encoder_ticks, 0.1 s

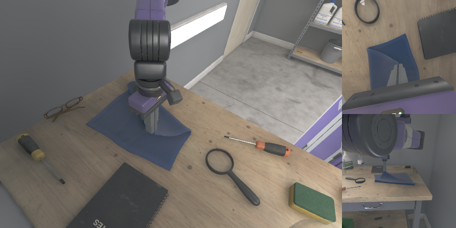R joints -53 83 -91 78 -96 87 -52, 310 605 75, 0 -1 -100, -6 100 -1, 3. Torso joints 486. Camera 81 865 499, 37 -58 -72, -79 -60 8
1440,2992,1008,2931,954,3042,1457,3,486

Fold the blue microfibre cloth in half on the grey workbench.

1365,2987,1022,2867,941,3044,1212,4,486
